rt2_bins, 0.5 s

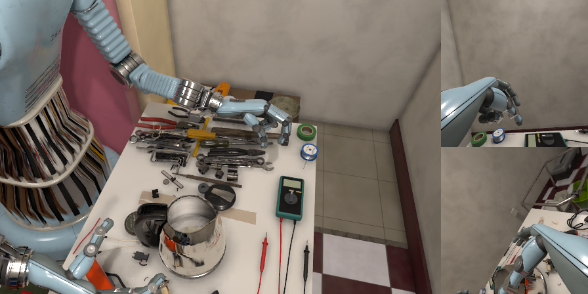R 487 -344 237, 44 89 -6, 79 -42 -44, 108, tips 16 23 126, 25 155 127, 7 155 127, -11 156 122, -28 156 103. L 704 40 173, 46 -39 -79, -88 -28 -38, 26, tips 16 -67 126, 25 -109 127, 6 -110 127, -9 -63 71, -20 -61 62. Camera 691 -559 815, -13 64 -75, 98 20 0

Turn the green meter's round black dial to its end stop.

0 128 128 128 128 128 128 0 128 128 128 128 128 128 128 128 128 128 128 128 128 128 128 149 100 98 189 161 118 191 128 128 128 128 128 128 128 128 128 128 128 128 128 128 128
